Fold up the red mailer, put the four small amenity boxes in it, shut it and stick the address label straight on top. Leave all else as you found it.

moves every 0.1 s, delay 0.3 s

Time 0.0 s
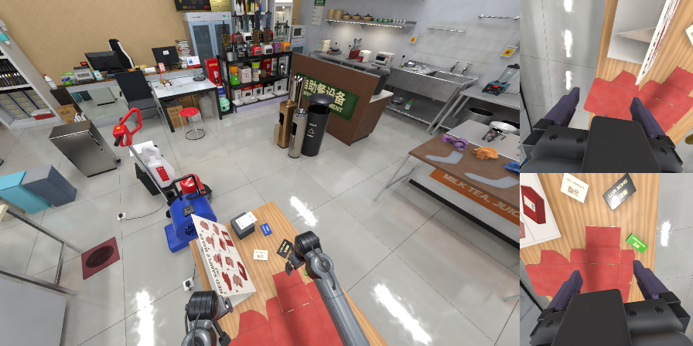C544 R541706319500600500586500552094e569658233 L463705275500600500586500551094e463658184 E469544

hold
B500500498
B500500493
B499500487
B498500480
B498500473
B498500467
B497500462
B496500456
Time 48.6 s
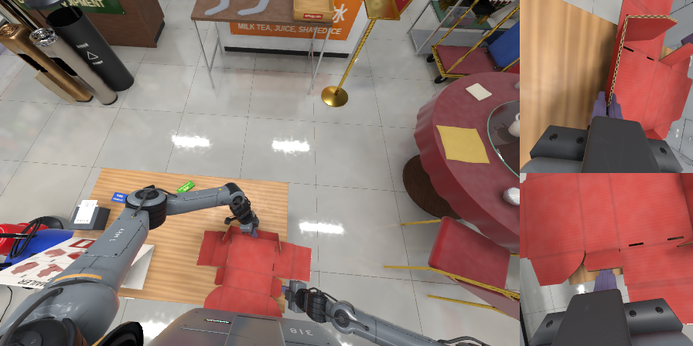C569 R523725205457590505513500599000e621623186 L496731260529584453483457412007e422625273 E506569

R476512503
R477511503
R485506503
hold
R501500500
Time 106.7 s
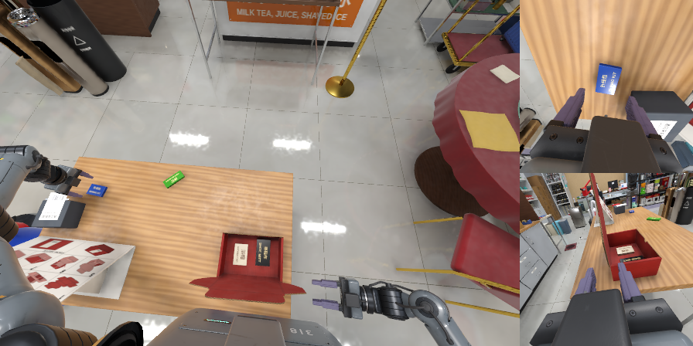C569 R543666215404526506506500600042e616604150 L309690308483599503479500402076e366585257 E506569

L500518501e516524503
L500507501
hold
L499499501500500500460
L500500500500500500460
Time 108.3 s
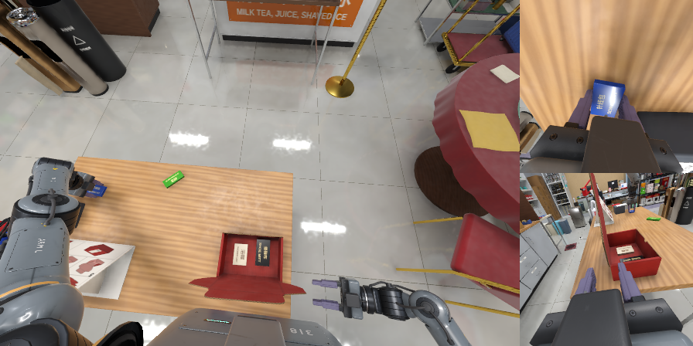C569 R543666215404526506506500600042e616603150 L309704308483599503479500402048e380604264 E506569

hold
hold
hold
R499498500 L500497500e500498500
R500493500e500492500 L500492500e500493500
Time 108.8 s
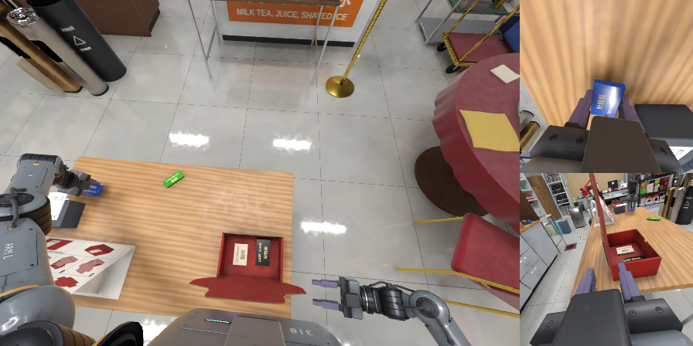C569 R543666215404526506506500600042e616603150 L309699308483599503479500402048e373595262 E506569

R501486500e500486501 L500486500e500486500
R500481500e500481500 L500481501e499480500
R500477500e500478499 L500476500e496474498
R500475500e500477499 L500475500e495474497
R499478500e500479499 L500478499e497478498
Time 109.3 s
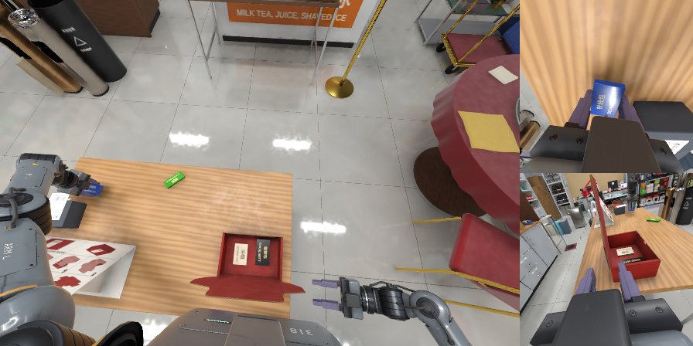C569 R543666215404526506506500600042e616603150 L309698308483599503480500402048e373595262 E506569

R500480500e500481500 L501481500e499480500
R500482500e500481501 L500482500e501482501
R500482500e500481501 L500481500e501482501
R500481500e500481500 L500481500e500481500
R500480500e500481500 L500481500e500481500
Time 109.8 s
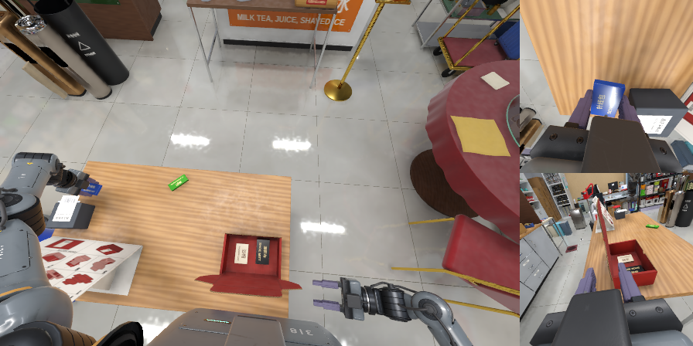C569 R543664215404526506506500600042e616602150 L309697308483599503480500402048e372593261 E506569

R500481500e500481500 L500481500e500481500
R500481500e500481500 L500481500e500481500
R500481500e500481500 L500481500e500481500
R500481500e500481500 L500481500e500481500
R500482500e500482501 L500482500e501482500
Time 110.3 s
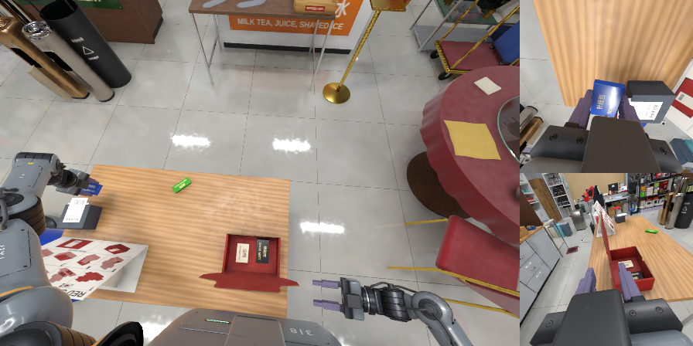C569 R543664215404526506506500600042e616601150 L309697308483599503479500402048e372592262 E506569

R500486500e500483502 L500486500e505487502
R500492500e500489502 L500492500e506494503
Le503498501
hold
hold
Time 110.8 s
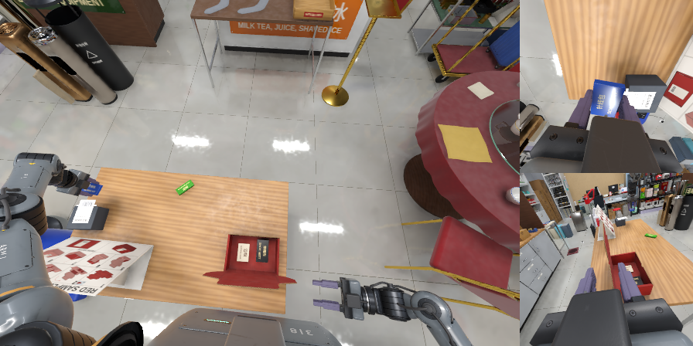C569 R543665215404526506506500600042e616603150 L309698308483599503480500402048e373594262 E506569

hold
L516516494500501500500
L532530488
L540528486500504500500
L545520486500507499500
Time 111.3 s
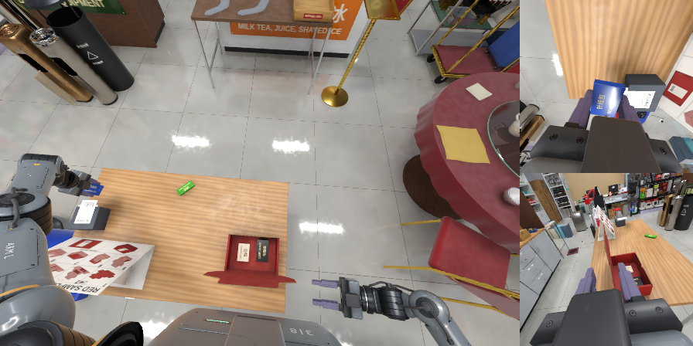C569 R543666215404526506506500600042e617603150 L310700308483599503479500402048e374595262 E506569

L547511485501509499500
L550505483501511498500
L551501482500512497500
L552500483500513497500
L551500483500513498500
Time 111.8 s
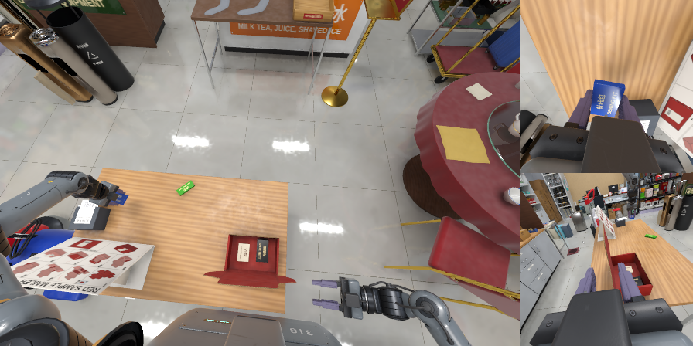C569 R543666215404526506506500600042e616603150 L334712299484599506468500405048e363589249 E506569

L551500483500513498500
L551499483500513498500
L550499482500513498500
L550500482500512498500
L551500483500512498500e501501503
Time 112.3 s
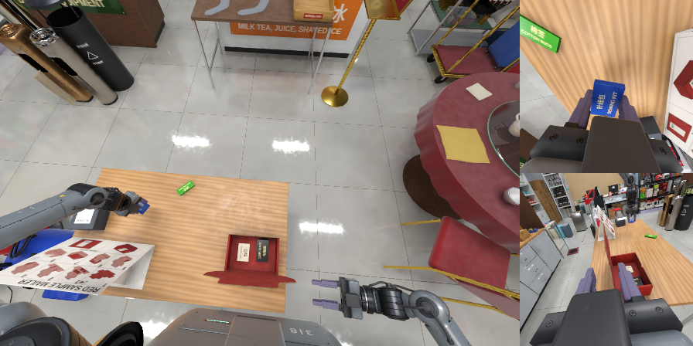C569 R543666215404526506506500600042e616603150 L363711290489599509445502416048e358583240 E506569

L551500483500513498500e502501506
L550499484501513498500
L550500482500513498500
L551500482500513498500
L551499484500512498500
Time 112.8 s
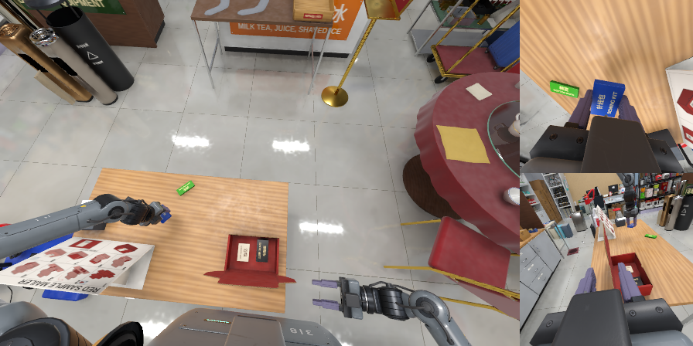C569 R543666215404526506506500600042e616603150 L391711280495599512427505432048e358583240 E506569

L550500483500512499500
L550500483500512499500
L550500482500512498500e515518519
L550500482500512498500
L550500483501511498500
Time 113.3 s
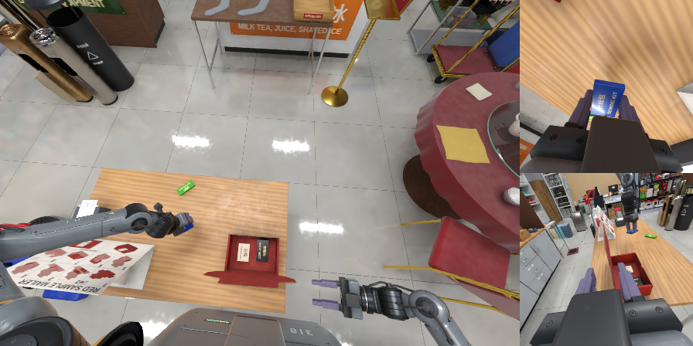C569 R543666215404526506506500600042e617603151 L419711270501599513413507452048e362590245 E506569

L551501482500510499500
L551501482500510499500
L551501483500510499500
L549502482500509499500e538527520
L550502483500509499500e541527519
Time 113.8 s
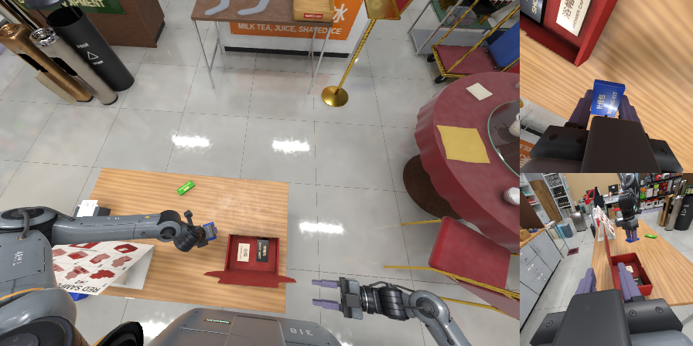C569 R543666215404526506506500600042e617603150 L448711260507599512405510472048e372602256 E506569

L550502483500509499500e544528514
L550502482500509499500e545527510
L550502482500509499500e547526506
L550502482501509499500e549524503
L549504482501509499500
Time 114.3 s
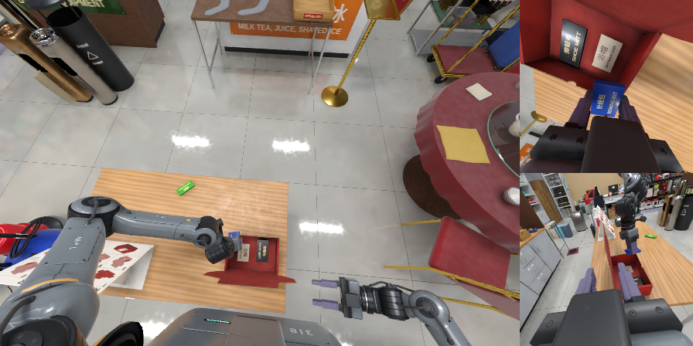C569 R543666215404526506506500600042e616603150 L476712251511599511401512490048e394618266 E506569

L543514485500507501500
L534526488500505504500
L518538492500503507500
L504544497500501508500
L497539500501500506500
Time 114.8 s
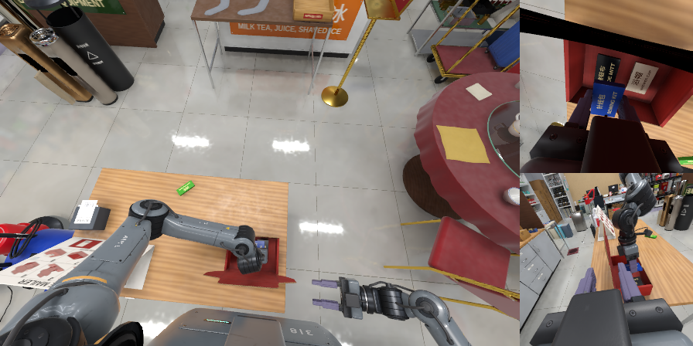C569 R543666215404526506506500600042e616603150 L502717242512599510401511505048e421631267 E506569

L498529501501499504516
L499515500
hold
L499501501
hold
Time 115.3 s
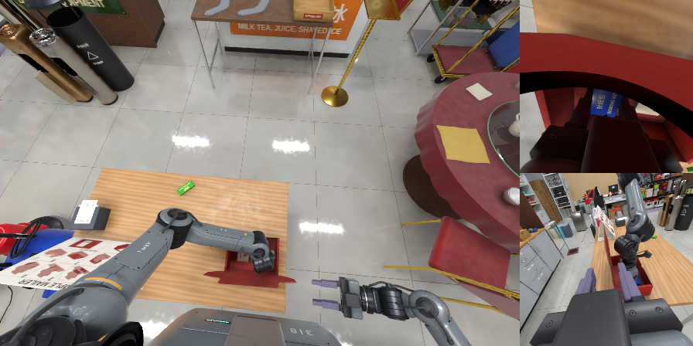C569 R543666215404526506506500600042e616603150 L504737240500599511400500506049e437637261 E506569

hold
hold
hold
L501482500500500498500
L502464500499501495500
L501455502499501493500
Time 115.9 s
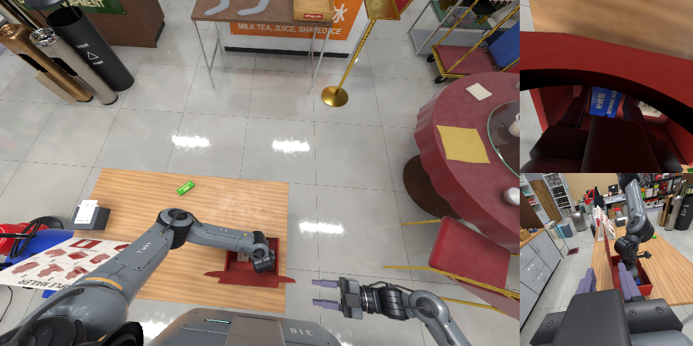C569 R543666215404526506506500600042e616603150 L504737241501599511400500506064e437637261 E506569

L497454504499502492503e474487514
L485464512500504494500
L471476522500505497500
L463488528499507499500
L460496530499507501500
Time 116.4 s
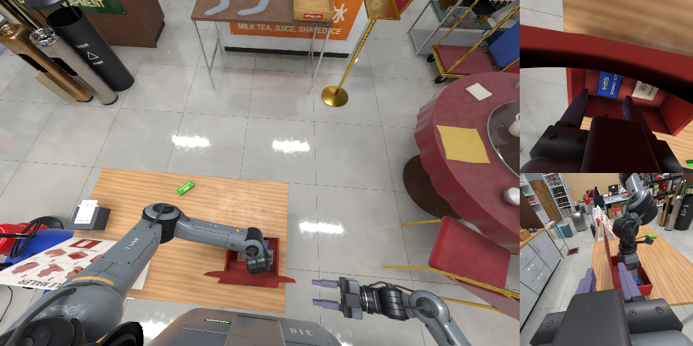C569 R543666215404526506506500600042e616603150 L504719241511599509401510508064e427633266 E506569

L460498530500507501500
L460498530500507501500
L459499530499507502500
L459499531499507502500
L459499530500507502500
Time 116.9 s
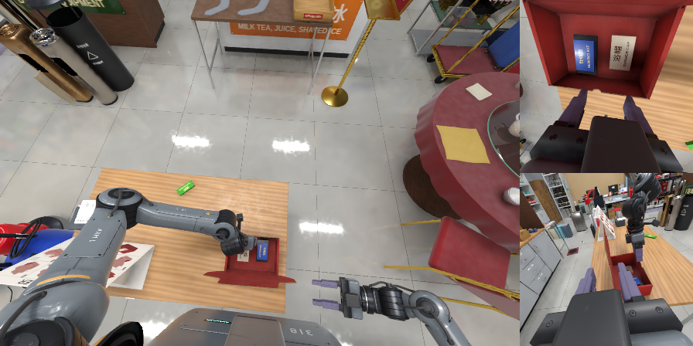C569 R543666215404526506506500600042e616603150 L485712256514599507403512520067e405619272 E506569

L459499530500507502500
L460499530500507501500e477476496
L460498531500507501500
L459499531500507502500
L459501530500508502500
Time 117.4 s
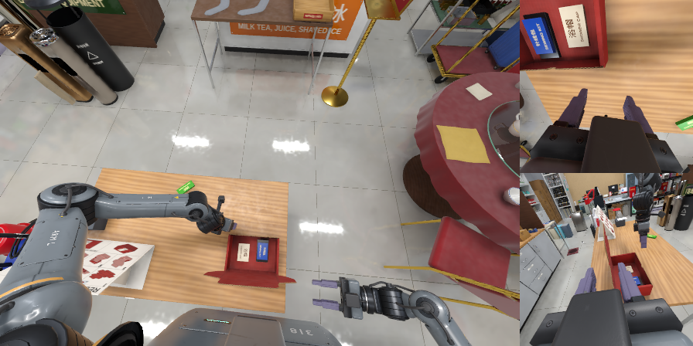C569 R543666215404526506506500600042e616603150 L464711271511599505406509532067e387605271 E506569

L460502530499509502500
L460503530500509502500
L460505530500510502500
L459506530500511503500
L460506530500511503500
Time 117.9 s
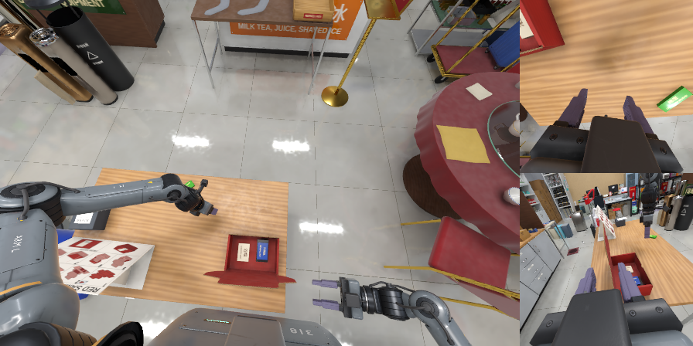C569 R543666215404526506506500600042e616603150 L439711290509600503412506547067e378595268 E506569

L460507530500511503500
L460507530500511503500
L460507530499511503500e510498511
L460507530500511503500e513500514
L463506529500510502500
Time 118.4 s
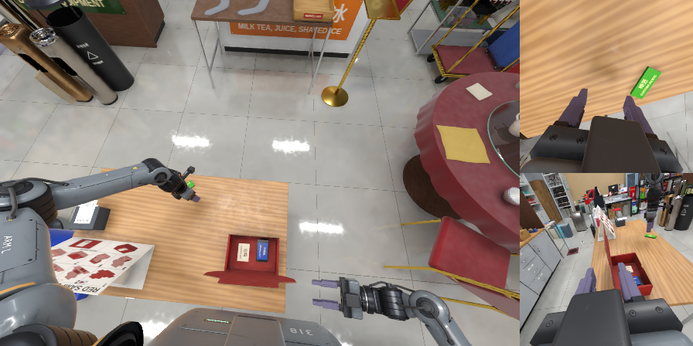C569 R543666215404526506506500600042e616603150 L416715307504600501424503565067e377592268 E506569

L477504516500506501500
hold
hold
L500500500500500501500
hold
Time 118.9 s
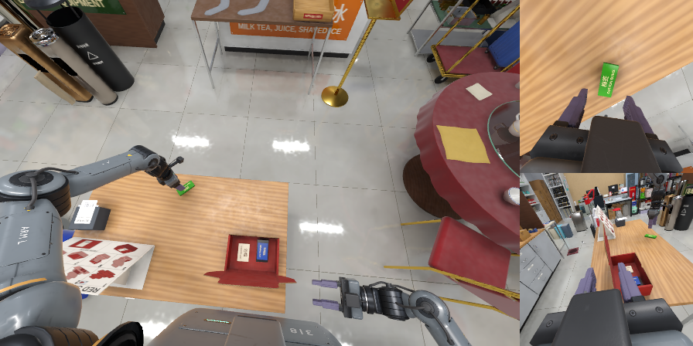C569 R543666215404526506506500600042e616603150 L397718321501600500436501577067e383593274 E506569

L500503500
L500519499
L500535499500501500500
L501539499
L501535500
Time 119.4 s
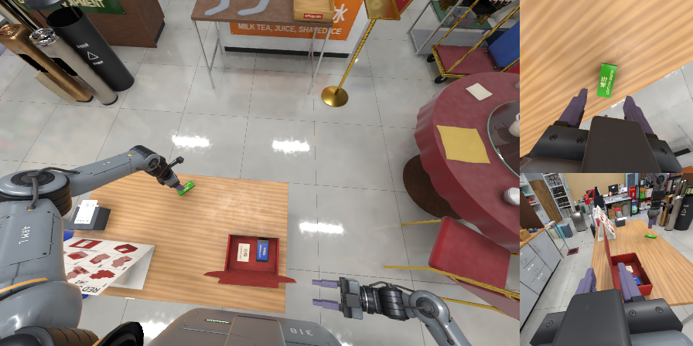C569 R543666215404526506506500600042e616603150 L396718322500600500437500578067e383593274 E506569

L500531500
L500526500
L500514500
L499504500
hold
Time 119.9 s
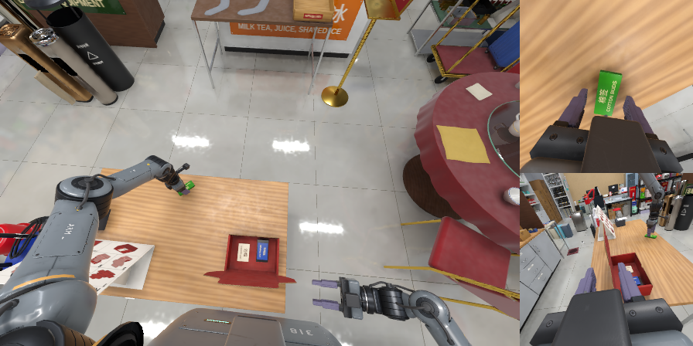C569 R543666215404526506506500600042e616603150 L397736321500600499438500578067e396608276 E506569

L499500500500500500460
L501500500500500500460
L500500500500500500460
hold
hold
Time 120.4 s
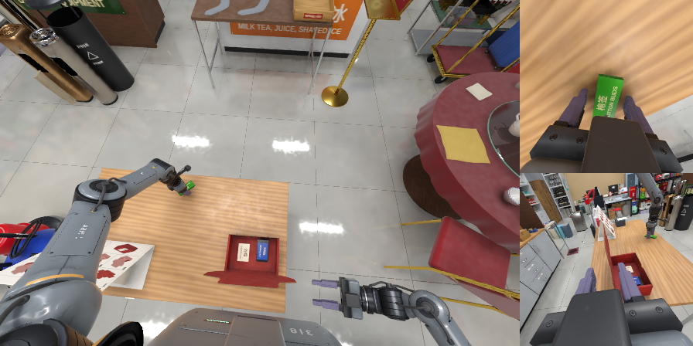C569 R543666215404526506506500600042e616603150 L396741321500600500438500578067e400612275 E506569

L500500500500500500467
hold
hold
L500498500
L501488500
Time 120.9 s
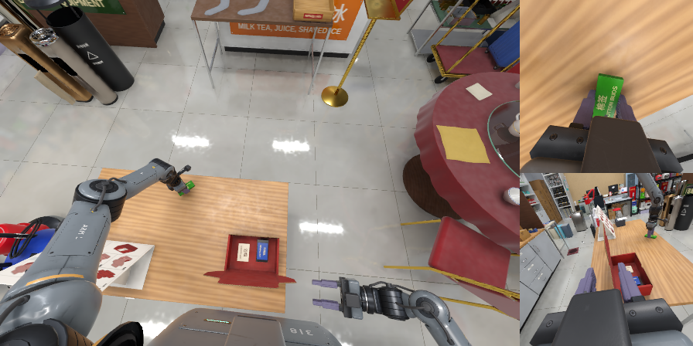C569 R543666215404526506506500600042e616603150 L396741321500600500438500578040e400612275 E506569

L500476500
L499467501
L500465500
L501478500
hold
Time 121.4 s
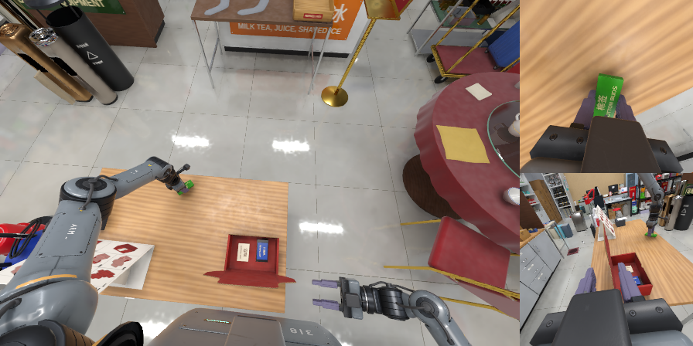C569 R543666215404526506506500600042e616603150 L397738321500600500438500578039e394606275 E506569

hold
hold
hold
L500500500
L505490495
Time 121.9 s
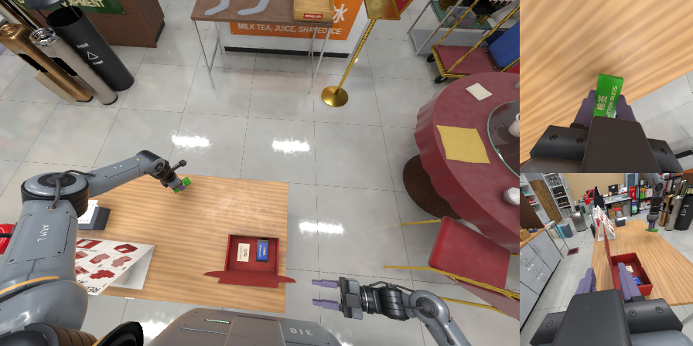C569 R543666215404526506506500600042e616603150 L396726321500600500438500578039e387599275 E506569

L513472487500499500500
L521464479500496500500
L529471472499493499500
L535482467498490498500
L537491465498487497500
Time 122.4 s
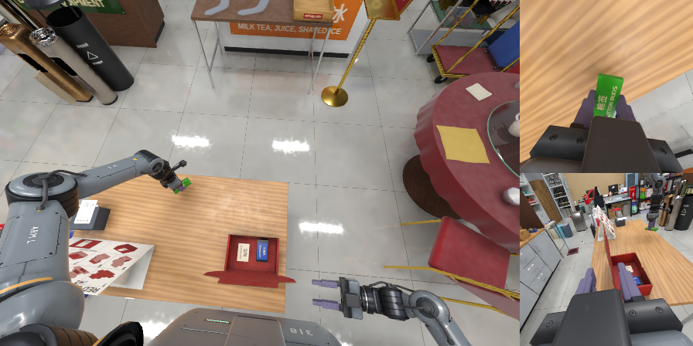C569 R543666215404526506506500600042e616603150 L398723319500600500438500578039e383594273 E506569

L537497464499486497500
L538499463499486498500
L538499463498487498500e501505499
L538499463498487497500
L538499464499487497500
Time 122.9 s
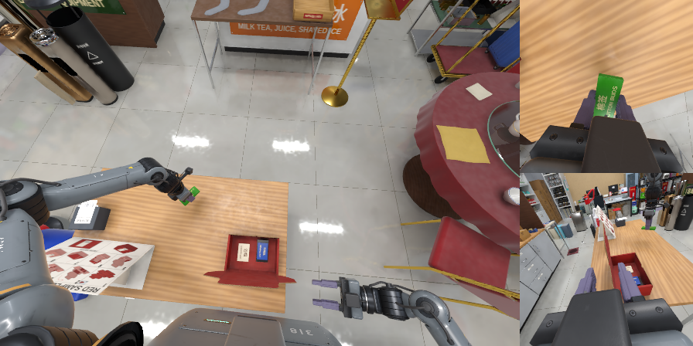C569 R543666215404526506506500600042e617603150 L418711301503600499423503564039e375590267 E506569

L538500463499488498500
L538501464499489498500
L538501465499490498500
L538501464499491498500
L537502464499491498500e519519506
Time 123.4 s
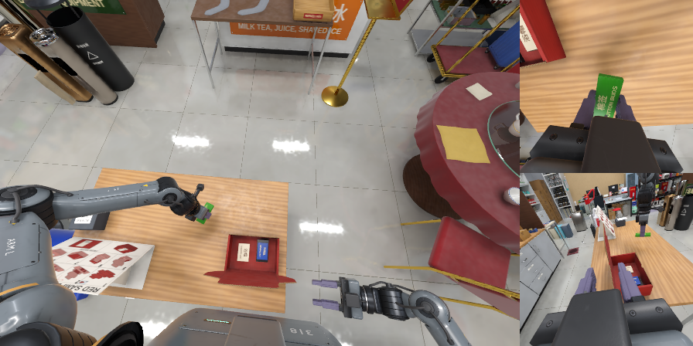C569 R543666215404526506506500600042e617603150 L439711280508600498410508542039e376595266 E506569

L537502463499491499500
L537502464499491499500
L538502464499491498500
L538502464499491498500
L534509466500492500500
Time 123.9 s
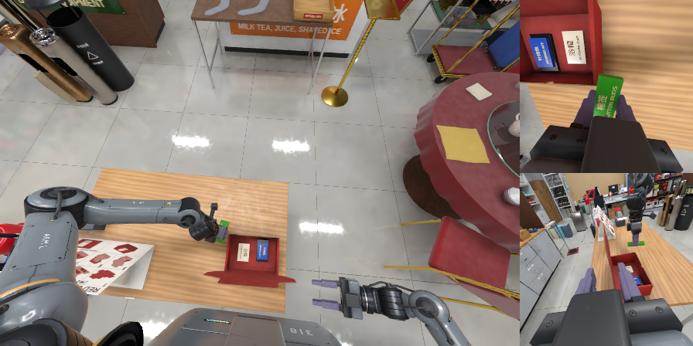C569 R543666215404526506506500600042e617603150 L460712260511599498404511524039e386606269 E506569

L528522472500493503500
L518534481500495506500
L507543491500498508500
L499542498501500508500
L498534501501500505500e520511497
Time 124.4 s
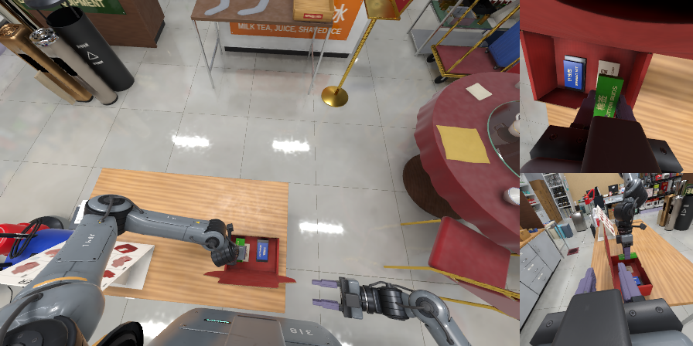C569 R543666215404526506506500600042e616603151 L480717241511599499401512508039e403623267 E506569

L499521501500500503517
L499508501
hold
L499500500
hold
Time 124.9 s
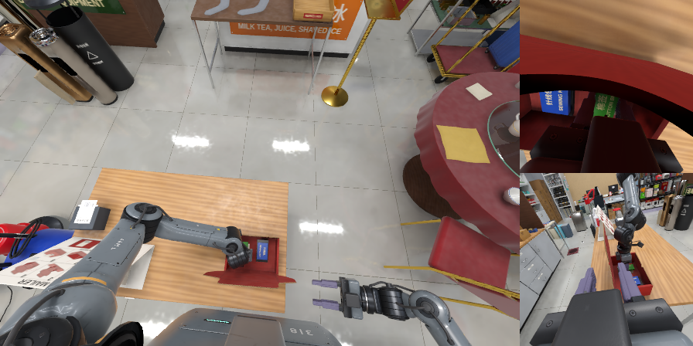C569 R543666215404526506506500600042e616603150 L481736239500600500400500506039e416632264 E506569

hold
hold
hold
L501483500500500497500
L502465500500500494500
L500454501499500492500
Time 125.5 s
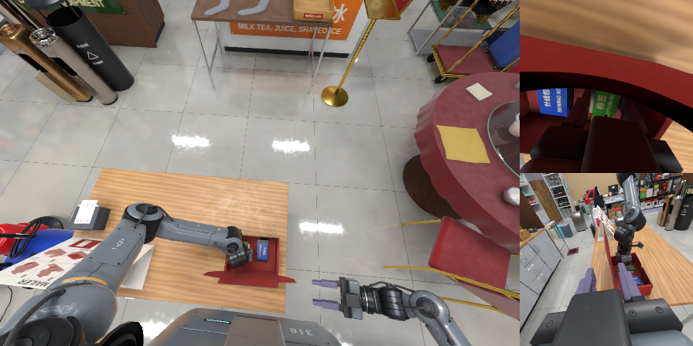C569 R543666215404526506506500600042e616603150 L481737239500600499400500506056e416632264 E506569

L498452501498499490487
L491460503494495489500
L483472505490492489500
L479481507489491489500
L479486508488490490500
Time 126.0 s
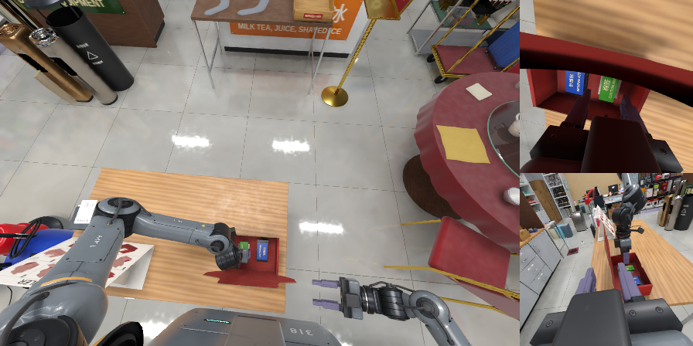C569 R543666215404526506506500600042e616603150 L481716239514599497401514504056e404624267 E506569

L478489508487490490500
L478490509488490490500
L477490507488490491500
L478491506487490491500
L480492504487490490500
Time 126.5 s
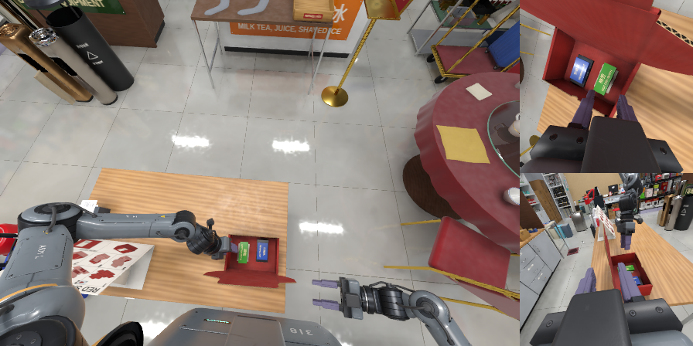C569 R543666215404526506506500600042e616603150 L469707243535592480407531481043e380609260 E506569

L480492502488490490500
L481493500488490491500
L481494499488490491500
L482495498487490490500
L482495496487490490500
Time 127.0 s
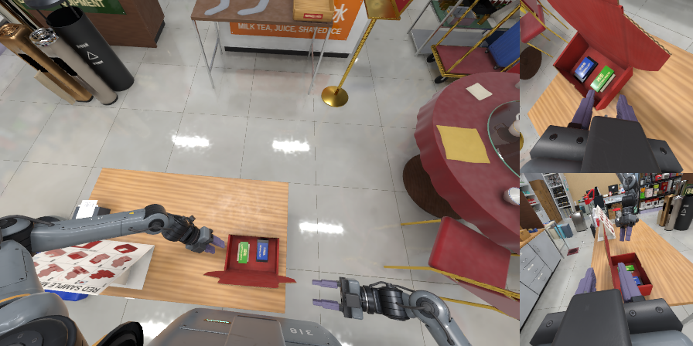C569 R543666215404526506506500600042e616603150 L457702246555577469420539455043e367598250 E506569

L483495496488490491500
L483496495488490491500
L485497494488490490500
L486497492488490491500
L488497491487490491500
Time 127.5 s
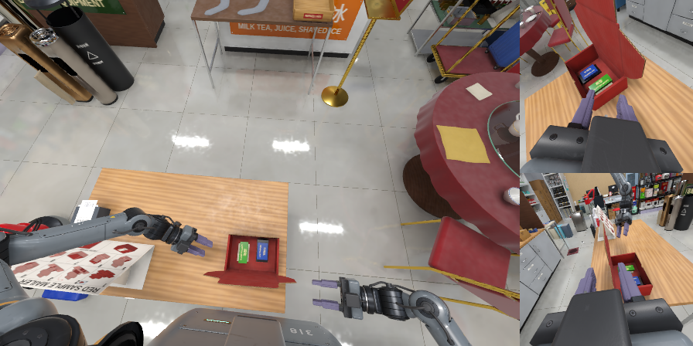C569 R543666215404526506506500600042e616603150 L447699244574557465438538431043e362594243 E506569

L491497490487490490500
L494497489488490490500
R498501500 L495497487488490491500
R488503502 L498497484488490491500
R476506504 L501498482488490491500
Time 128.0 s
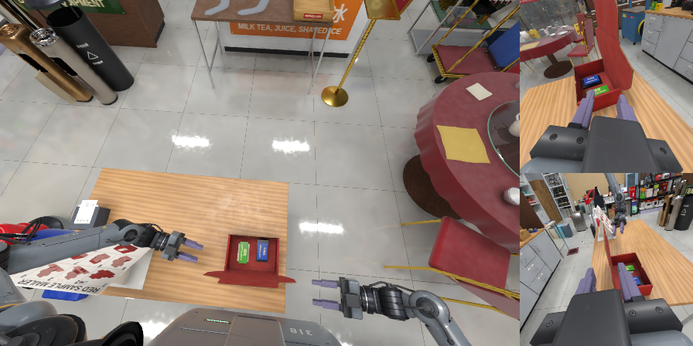C569 R543666215404526506506500600042e616603150 L440697239589534470460529413043e361596238 E506569

R471508504 L504499480488490491500
R471508504499500500500 L508499479488490491500
R472507504 L510499478488490491500
R474507504 L509499479488490491500
R484504502 L505500486493494495500
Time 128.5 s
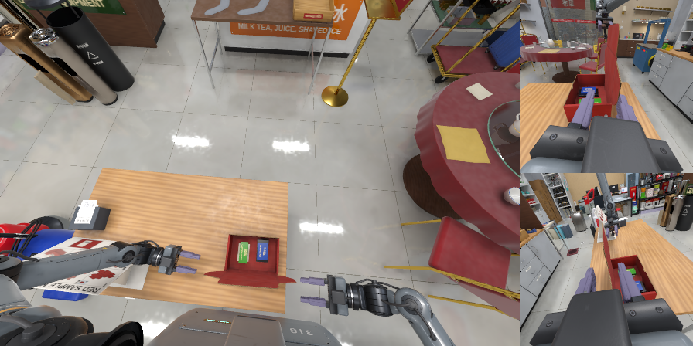C569 R532669216404526506506500600042e613609151 L441696229598512483482512402043e362602231 E506569

L502500496498498498500
hold
L500500500
hold
hold
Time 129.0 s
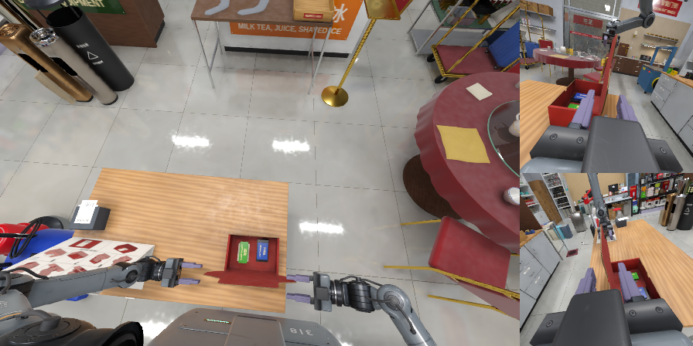C569 R523671218404526506506500600042e608615152 L444695222600499493493500400043e364609222 E506569

R490503497502500500500 L515501498501500500500
R480506495503500500500 L528501496503500500500
R478507497 L530500496
R479506500 L527500498e506508504
R480505501 L526500498
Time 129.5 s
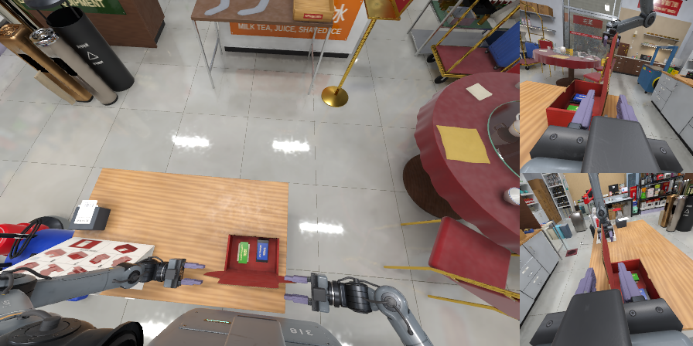C569 R520672217404526506506499600042e607616152 L448696222600500493493501400043e364609222 E506569

R482505502 L524500498
R489503501 L514500499
L504500500
hold
R501500500500500500460 L499500500500500500460
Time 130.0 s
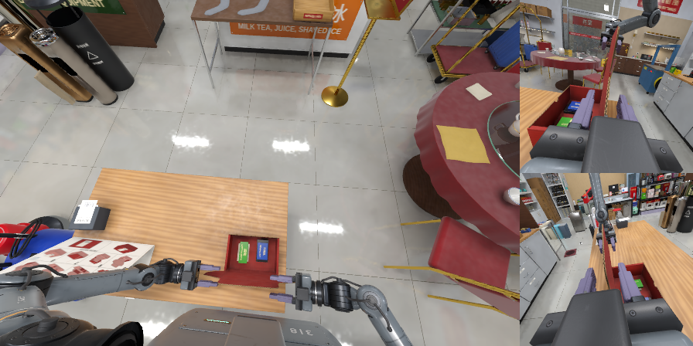C569 R509675217404526507506498600042e601621152 L463696220600499493493502400043e368614223 E506569

R500500500500500500460 L499500500500500500460
R500500500500500500460 L500500500500500500460
hold
R500500500500500500463 L500500500500500500467
hold
hold
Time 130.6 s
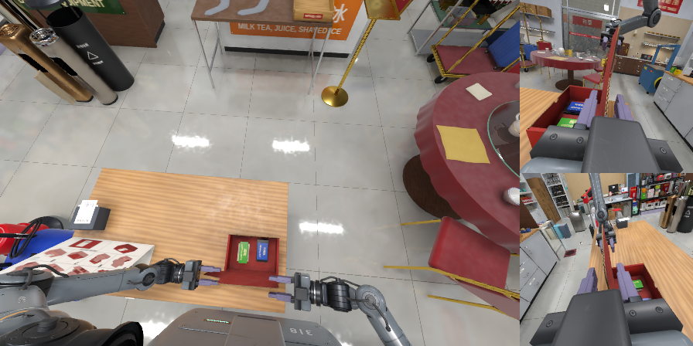C569 R509675217404526507506498600030e600622152 L463696220600500493493502400026e368615223 E506569

hold
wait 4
R500501502496500500500 L500500501
R501501505491500501500e497508506 L500500502499500501500
R501502507489500501500 L500500503498500501500
R500503506488500501500
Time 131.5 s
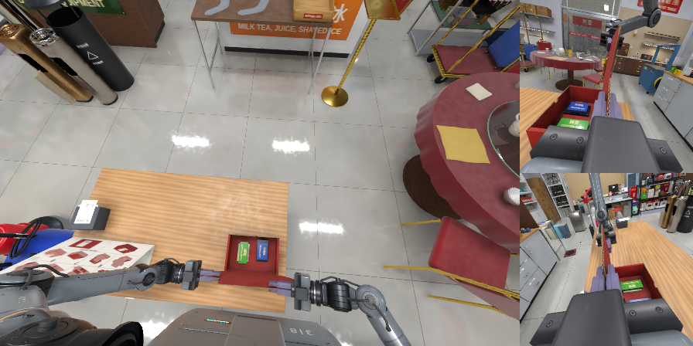C569 R509675217404526507506498600007e600622152 L463696220600500493493503400007e368615223 E506569

R500503506486500501500
R500503506483500501500 L500500500500500500500
R500504506482500501500e505508517
R500504505481501501500e510506519 L500500500
R500505505481501501500e507507518
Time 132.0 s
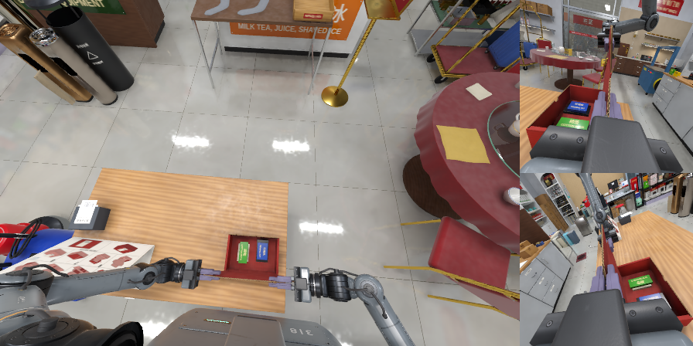C569 R509675220403525500506522597007e600626157 L463696221600500494494500400007e368615223 E506569

R500505505481500501500e506507518
R500505504481500501500e507505520
R500506504481500501500e505506518
R500506503481500501500e504506517
R500506503481500501500e505505518
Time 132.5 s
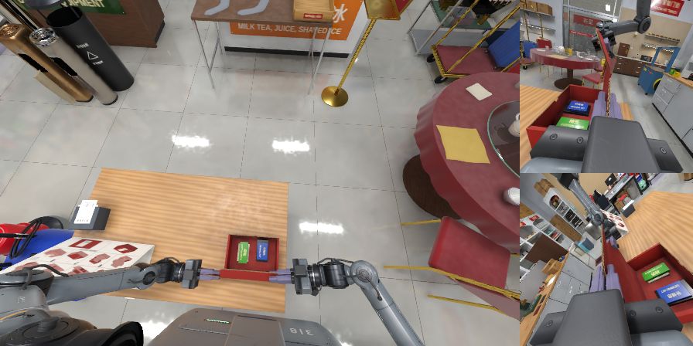C569 R510676223403522493505551586007e603630166 L463696221600500494494499400007e368615223 E506569

R500507503482500501500e502505516
R500507503482500501500e502505516
R500507502481500500500e504503517
R500507502482500500500e505502518
R500507502482499501500e503502517
